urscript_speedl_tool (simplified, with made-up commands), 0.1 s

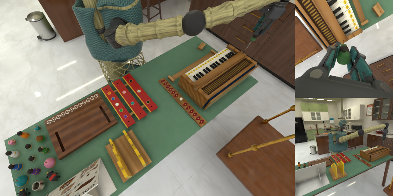R 679 564 790, 0 100 0, 19 0 98, 30. Base. Camera 890, -1 87 49, 100 1 0

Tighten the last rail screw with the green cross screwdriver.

speedl(in_tool([-0.002, -0.001, 0.021, 0.00, 0.00, 0.00]), a=5)
rq_move(255)
set_base([0.000, 0.000, 0.00])
